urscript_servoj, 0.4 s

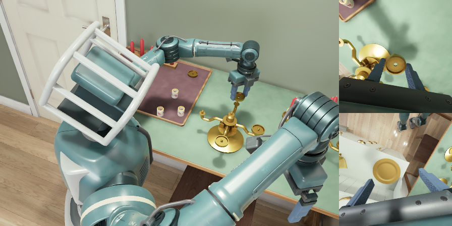R joints -13 144 42 74 -39 115 -156, 372 -304 473, 0 0 -100, 0 100 0, 110. L joints 96 41 -87 67 92 -98 -49, 569 299 152, -1 -2 -100, 97 24 -1, 49. Torso joints 467. Base. Camera 58 -603 1040, 17 68 -71, 98 -20 4
servoj([-0.2303, 2.5189, 0.7371, 1.2872, -0.6862, 2.0101, -2.7309]) # right
rq_move(0) # right
servoj([1.6731, 0.7124, -1.5105, 1.1699, 1.6128, -1.7176, -0.8595]) # left
rq_move(141) # left
set_torso([0.467])
set_base([0.000, 0.000, 0.0000])

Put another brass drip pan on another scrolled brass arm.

servoj([1.6296, 0.7221, -1.5125, 1.1878, 1.5954, -1.6761, -0.8536]) # left
rq_move(152) # left
